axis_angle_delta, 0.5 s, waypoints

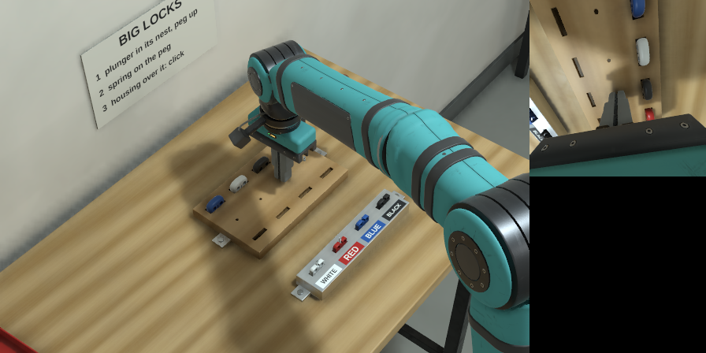R 745 20 38, 0 0 -100, 92 40 0, 3. Camera -210 479 1141, 63 -28 -72, -43 -90 -3

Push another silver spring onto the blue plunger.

position: -3.3 -1.4 3.8; rotation: -0.27 -0.96 0.04 0.1; gripper: 0.0
